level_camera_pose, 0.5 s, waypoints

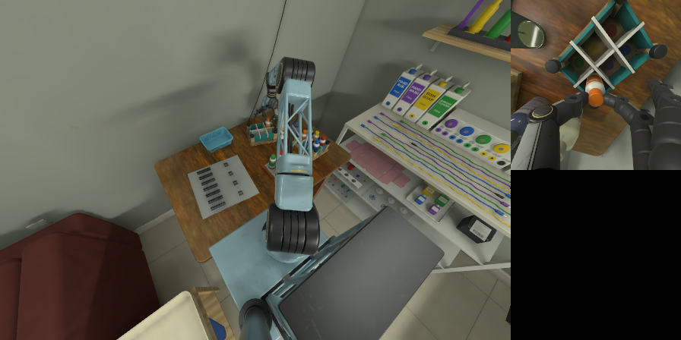R 96 805 1012, -4 100 1, -85 -4 52, 19, tips 0 -22 175, 30 95 176, 0 20 177, -30 94 176. Camera 948, 0 82 57, 100 0 0
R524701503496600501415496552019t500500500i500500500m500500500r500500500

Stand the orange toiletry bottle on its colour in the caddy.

R524702503496600501415496552004t500529487m500458477
